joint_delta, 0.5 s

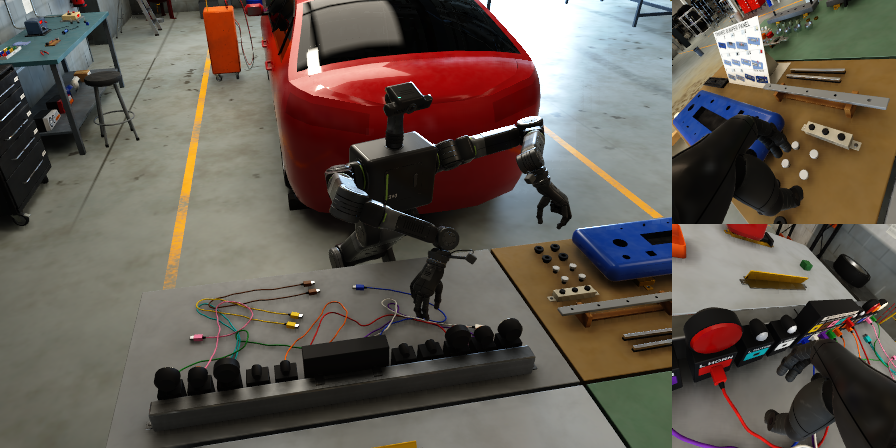R joints 111 21 -119 92 -104 90 -41, 544 -164 119, 12 4 -99, 38 -92 2, 45, tips 15 17 124, 24 77 125, 6 76 125, -10 40 66, -21 39 59. L joints 136 73 -122 122 -111 83 -91, 439 366 219, 8 -10 -99, -77 -63 0, 44, tips 15 -17 125, 23 -76 126, 7 -76 125, -10 -40 66, -21 -39 59. Torso joints 303. Base. Camera 1498 -851 1191, -77 32 -55, 40 92 -3

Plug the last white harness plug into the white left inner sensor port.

R441363526409427376342499t500500500i500500500m500501500r500500500l500500500 L500499500501500500501501t500501500i500500500m500500500r500500500l500500500 B500500500
